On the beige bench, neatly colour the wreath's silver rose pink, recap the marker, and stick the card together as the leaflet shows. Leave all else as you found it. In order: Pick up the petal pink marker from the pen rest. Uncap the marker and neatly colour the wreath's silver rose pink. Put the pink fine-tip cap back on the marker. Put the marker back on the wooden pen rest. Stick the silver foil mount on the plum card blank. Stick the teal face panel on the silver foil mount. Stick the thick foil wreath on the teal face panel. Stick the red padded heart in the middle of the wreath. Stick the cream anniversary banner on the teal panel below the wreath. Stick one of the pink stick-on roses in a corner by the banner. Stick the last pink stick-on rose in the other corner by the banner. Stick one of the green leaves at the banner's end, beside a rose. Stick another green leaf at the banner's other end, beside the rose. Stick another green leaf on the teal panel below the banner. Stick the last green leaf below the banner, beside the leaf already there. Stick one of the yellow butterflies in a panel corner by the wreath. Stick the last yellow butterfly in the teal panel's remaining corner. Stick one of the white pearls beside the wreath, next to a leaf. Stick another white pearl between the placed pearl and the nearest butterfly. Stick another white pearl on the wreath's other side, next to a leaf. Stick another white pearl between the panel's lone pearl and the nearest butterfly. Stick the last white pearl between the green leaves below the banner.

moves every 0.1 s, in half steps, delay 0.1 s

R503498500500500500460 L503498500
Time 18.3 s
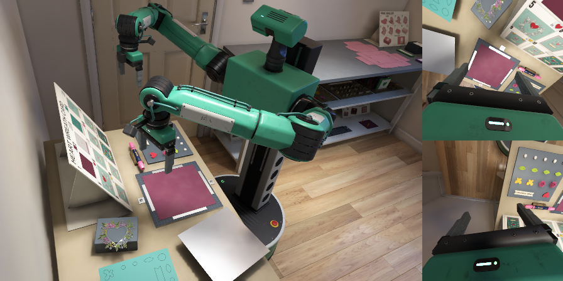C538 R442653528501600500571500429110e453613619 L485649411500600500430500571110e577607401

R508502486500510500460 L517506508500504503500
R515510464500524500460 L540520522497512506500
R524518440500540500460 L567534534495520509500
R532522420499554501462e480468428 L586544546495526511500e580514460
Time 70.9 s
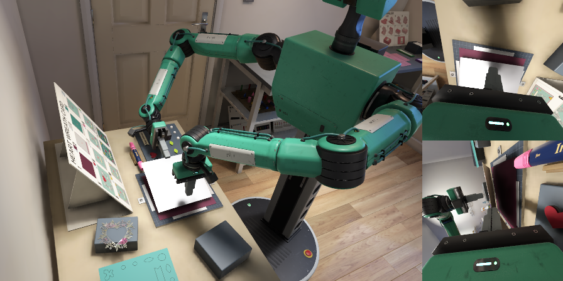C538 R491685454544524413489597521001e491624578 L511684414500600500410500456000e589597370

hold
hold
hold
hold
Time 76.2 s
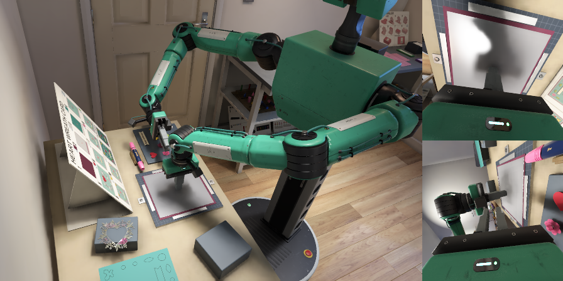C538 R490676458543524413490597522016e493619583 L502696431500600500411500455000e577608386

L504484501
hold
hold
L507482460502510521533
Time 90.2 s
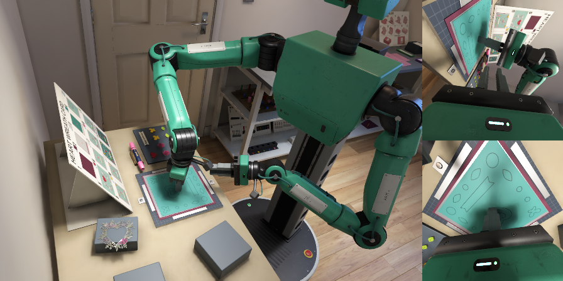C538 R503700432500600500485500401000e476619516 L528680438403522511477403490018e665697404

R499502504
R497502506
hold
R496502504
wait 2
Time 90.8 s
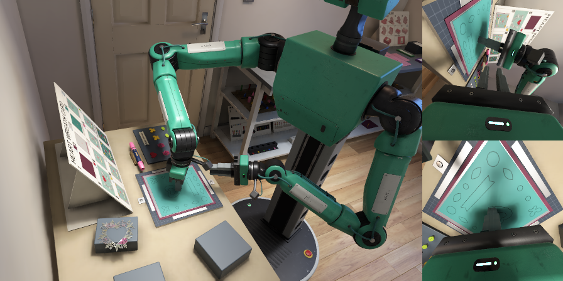C538 R503700432500600500485500401000e476619517 L528680438403522511477403490018e665697404

R499502504
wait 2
R499472501 L501474501e485494483
R499446499 L501454501
R500456497 L503464500
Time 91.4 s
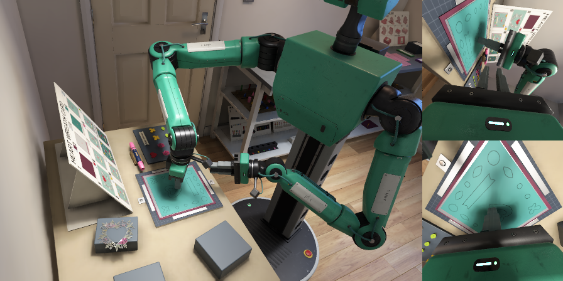C538 R502696432500600500485500401000e476618518 L527676438403521511478403490018e664696403

R503484500
hold
hold
R495486476499478513533
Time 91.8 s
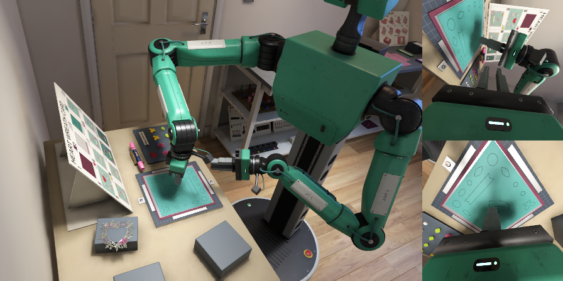C538 R502693432500600500485500401000e476616518 L528674438403522511477403490018e662696402

R487474452499456527500
R486474440501448534500
R484480435502448535500e512472426
R484482435507448537500e516470422
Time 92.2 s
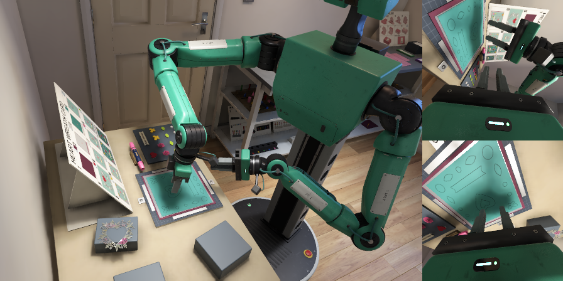C538 R499689422481598497517501401033e477612509 L528674438403522511477403490018e662696402

R484482435510448537500
R484482435514448538500 L501498501
R483480434515450539500
R484480435518452539500
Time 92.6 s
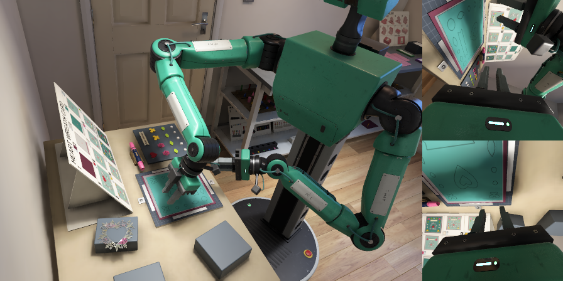C538 R495685407456590493551519416033e481606492 L528674438403522511477403490018e662696402

R484480435522454540500
R485480437527458539500
R487480435528458540500
R487480435531460540500
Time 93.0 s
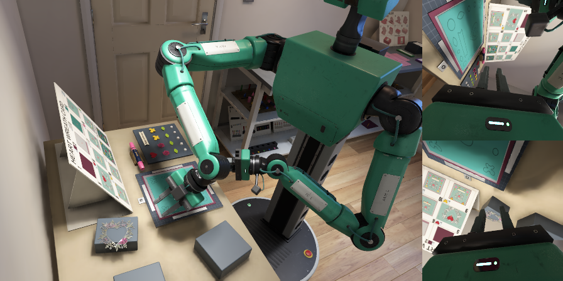C538 R491681393435575489566550444033e489600475 L528674438403522511477403490018e662696402

R485478437532464542500
R487478438535466541500
R487478438538468541500
R486480440538472541500
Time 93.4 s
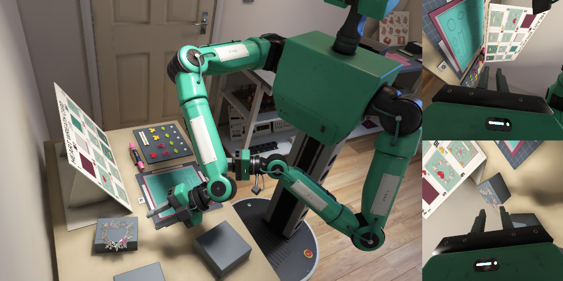C538 R487677378418555486557580479033e501596459 L528674438403522511477403490018e662696402

R486486445537478540500
R481506462525486526500
R475524479512494511500
R480520495
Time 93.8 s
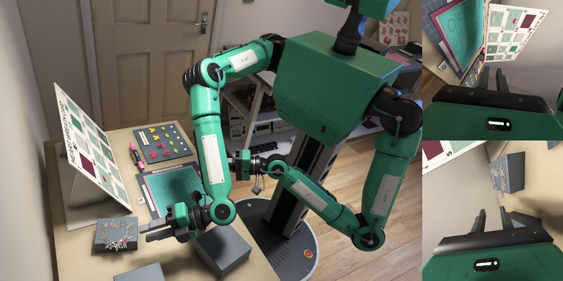C538 R483677367409537484537593506033e513599448 L528674438403521511478403490018e662696402

hold
hold
hold
hold
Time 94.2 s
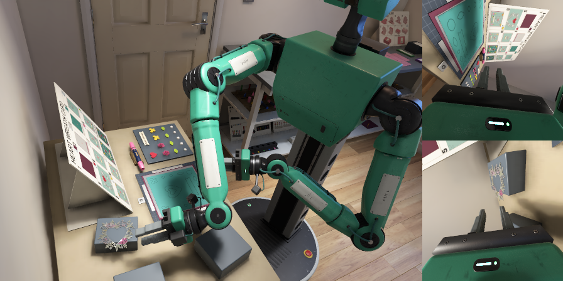C538 R481679367409537484536593507033e514601447 L528674438403521511477403490018e662696402

hold
R499500504
R500500506 L499498504
hold
hold
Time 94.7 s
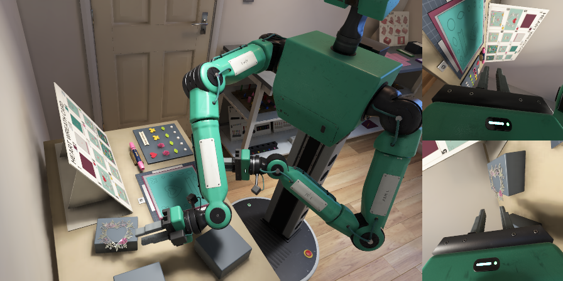C538 R481679367409537484537593507033e514601447 L527674438403521511477403490018e662696402

hold
R493516504
R485534505
R479542505
R477536503
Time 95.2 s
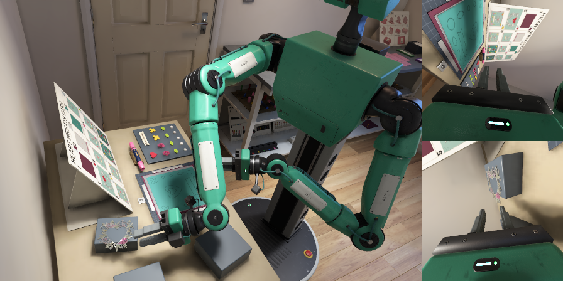C538 R479683367409537484537593507033e514604447 L528674438403521511477403490018e662696402

R472526501
R467516497
R466514498
R470512499
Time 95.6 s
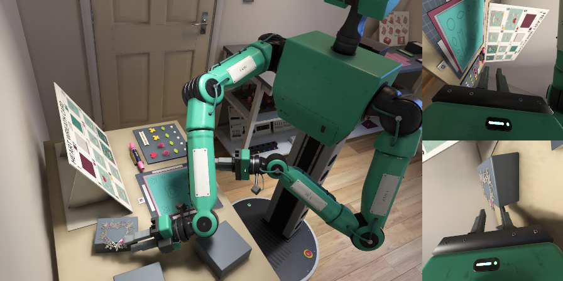C538 R473690367409537484537593507033e514610447 L527674438403522511477403490018e661696402

R482504499
hold
hold
R503498503
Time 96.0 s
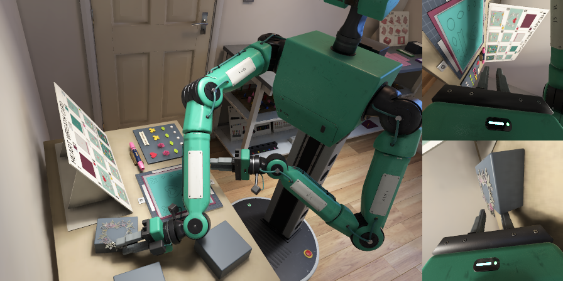C538 R468692366409537484537593507033e514613448 L527674438403522511477403490018e661696402

hold
hold
R501498501500502500467 L501500501500500500483
hold
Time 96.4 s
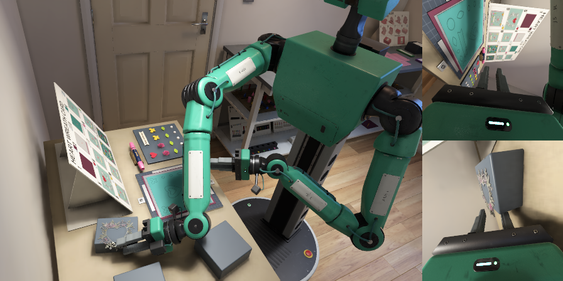C538 R468692366409537484537593507031e514613448 L527674438403521511477403490018e662696402

hold
hold
hold
hold
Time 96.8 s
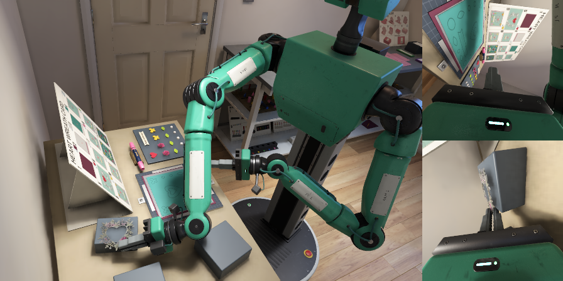C538 R468690366408535484535594507005e515613447 L528674438403521511478403490000e662696402

R502502504
R502492504
R502482504
R502472504
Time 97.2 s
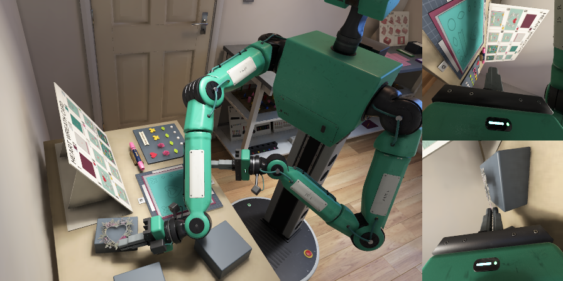C538 R468688366408535484534594507003e514612447 L528674438403521511477403490000e662696402

R503462503
R504450504
R504440507490500493500
R508442515473498485500e456450538
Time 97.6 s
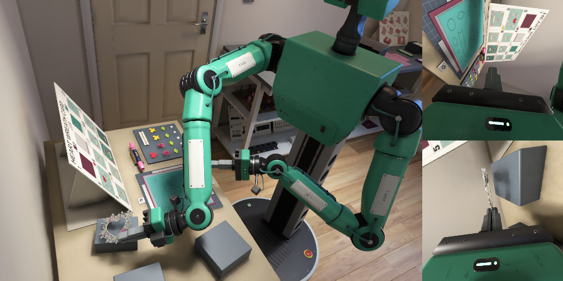C538 R469679366409537484537593506001e512604449 L528674438403521511477403490000e662696402

R511448524458498477500e441448560 L500498503
R511454529450498469500e436458568
R514460529447500466500e436472577
R516462529447502463500
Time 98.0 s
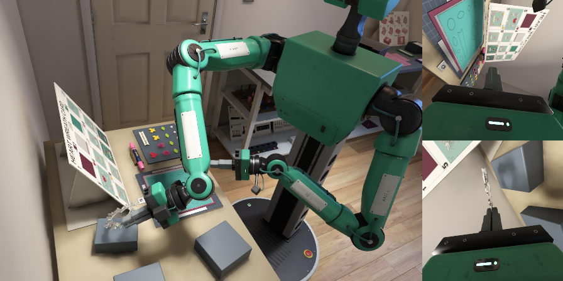C538 R471669371417546469553581478001e500592461 L527674438403522511477403490000e662696402

R516466529448504462500
R514468529451508462500
R514470529451512459500
R515472528453514456500
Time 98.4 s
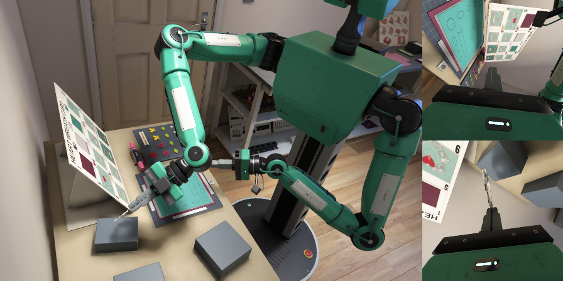C538 R475661377429553454571548448001e488589479 L527674438403522511477403490000e662696402

R515474528456514456500
R515472528459516456500
R518476528460516454500
R516478526460516454500
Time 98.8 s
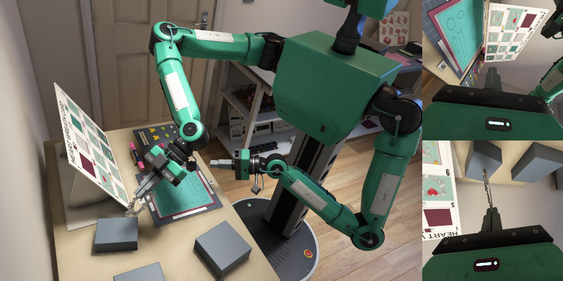C538 R478656383442558443572503431001e480593495 L527674438403522511477403490000e662696402

R514480526462518453500
R516482526463518452500
R518484528466518451500
R518486528469520449500e493530554
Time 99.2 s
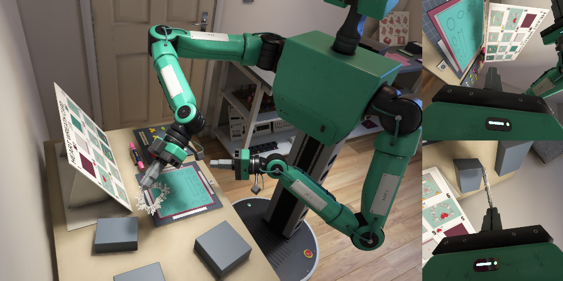C538 R481652389455559433554458427001e476601510 L527674438403522511477403490000e662696402

R516488526470520447500e496528551
R516488526472520448500e497530552
R516492529473520447500e500528550
R516494529474520446500e501530551
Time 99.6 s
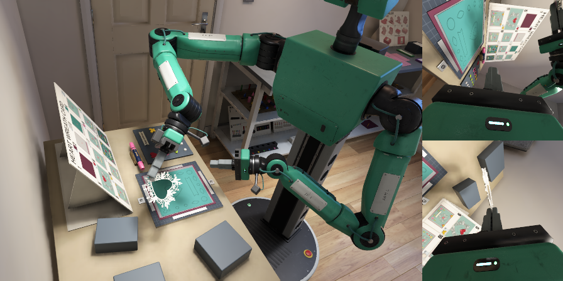C538 R485649395468559426519427434001e475607522 L527674438403522511477403490000e662696402

R518496528477520445500
R515500528480520445500
R516502529481520444500
R516504529483520442500
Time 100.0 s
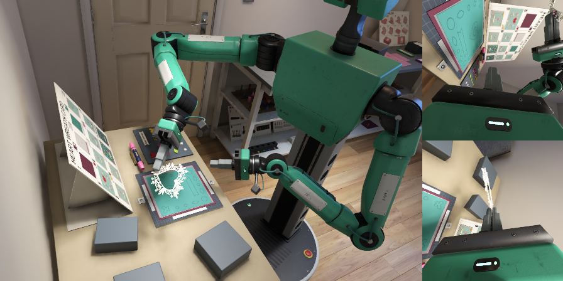C538 R488649402480557420475418448001e475614534 L527674438403522511477403490000e662696402

R518506528486520442500
R518510528488520442500e508516538
R518512528490520441500e510514537
R518514531493520441500e511516538
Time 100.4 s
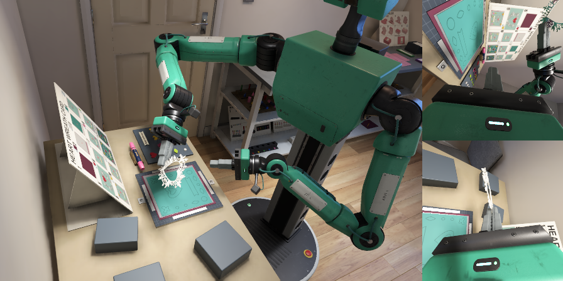C538 R491651408493555417434435463001e477619544 L527674438403522511477403490000e662696402

R513512524496516455500e508510527
R509504511498508479500
hold
hold
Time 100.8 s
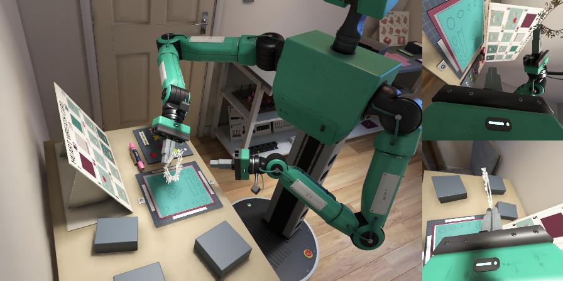C538 R493653412499553415416454472001e479621550 L527674438403522511477403490000e662696402

hold
hold
R503498500
R504498498 L506498500
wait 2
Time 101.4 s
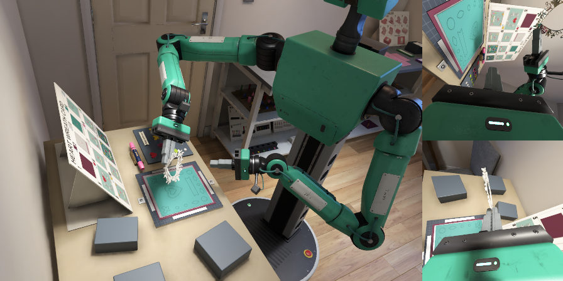C538 R493653412499553415416454472001e479621550 L527674438403522511477403490000e662696402

hold
R510508512498508476500
R516518526499518449500
R518522531498520441500
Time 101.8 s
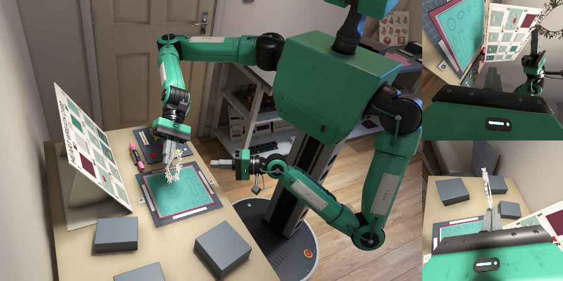C538 R494655414502553415409465476001e479622551 L528674438403522511477403490000e662696402

R516522529500520439500
R518528531502520439500
R518530531504520440500
R518530531505518442500e509500525
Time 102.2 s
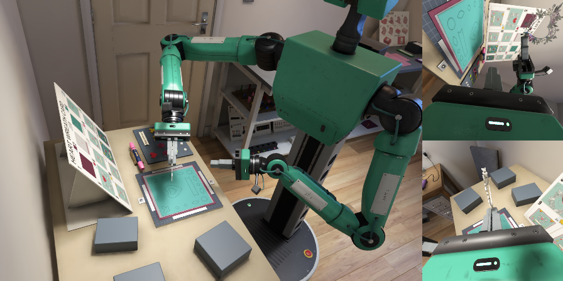C538 R497661421513550414401511492001e482625558 L528674438403522511477403490000e662696402

R515532531508518442500
R516534529510518440500
R518534531512518440500
R518536531514518442500
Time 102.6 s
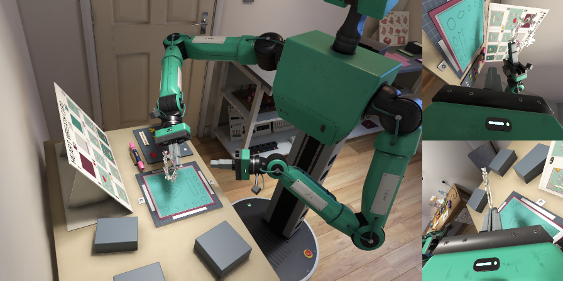C538 R500669427523547415416554508001e485625564 L528674438403522511477403490000e662696402

R518538531515518443500
R516540532517516442500
R516540532520516441500
R519540529521516443500
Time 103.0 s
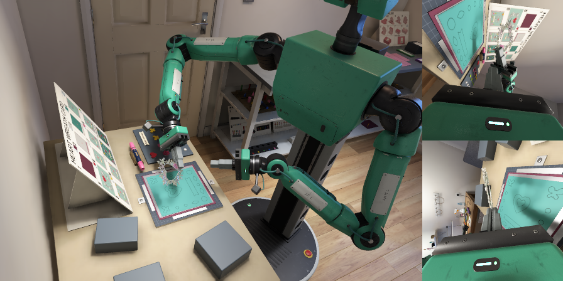C538 R503677434533545417450583526001e488628569 L528674438403522511477403490000e662696402

R516540524520514450500
R514546511513508468500
R513548498505504486500
R508530494
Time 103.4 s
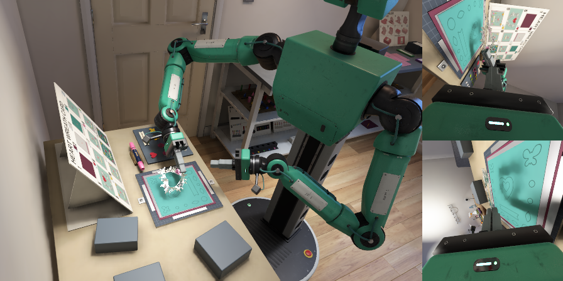C538 R506687438539544419480590539001e489632570 L528674438403522511477403490000e662696402

hold
hold
L503496500499500499500
L494488495493502490500
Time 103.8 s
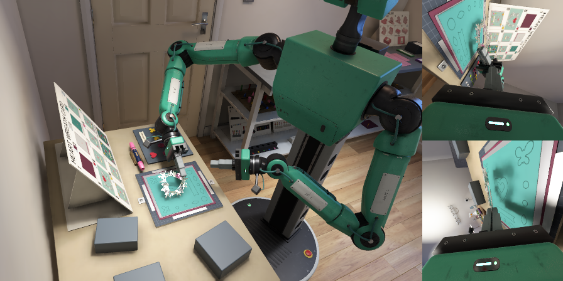C538 R507690438539544419481590539001e490635569 L528674438403522511477403490000e662696402

L486478489485504478500
L477470484476508467500
L473466480469510457500e370432416
L471474478467514453500e365418422
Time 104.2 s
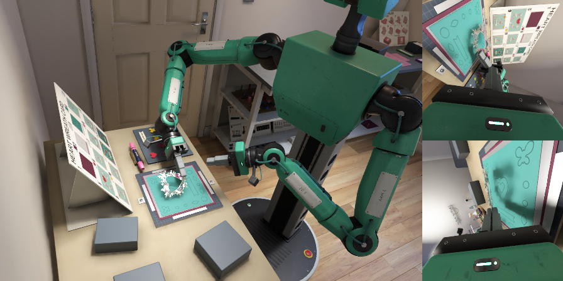C538 R507690437539544419481590539001e490635569 L523669435410541510459409504000e649690392

L472484477470516450500e378414440
L475496477472520451500e393414456
L478506479473522453500e404420470
L478516479476522450500e413426484
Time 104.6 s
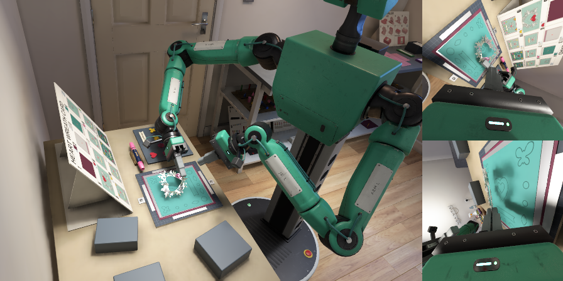C538 R507690438539544419481590539001e490634569 L517667430432573508432433530000e623672379

L480522478477524451500e421430494
L478534477480526451500
L477546475483526451500
R503498500 L477558475487526452500
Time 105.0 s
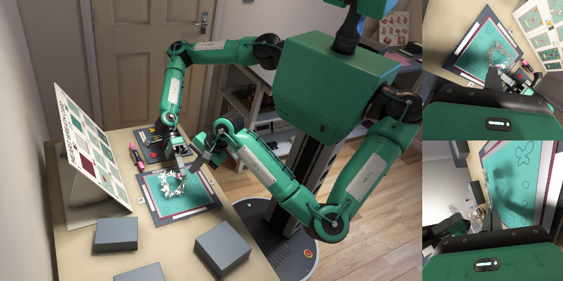C538 R507690438539544419481590539001e490635569 L511673425465594504421469553000e605657377

L480566478489526454500
L485554483492522465500
L490536488495516476500
L497518492498508487500
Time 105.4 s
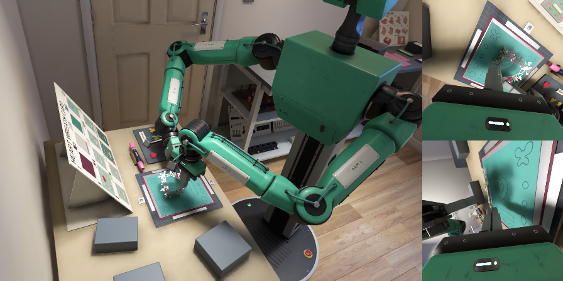C538 R507690438539544419481590539001e490635569 L507686421496600501427497568000e593649383

hold
hold
hold
R505504491 L501518499
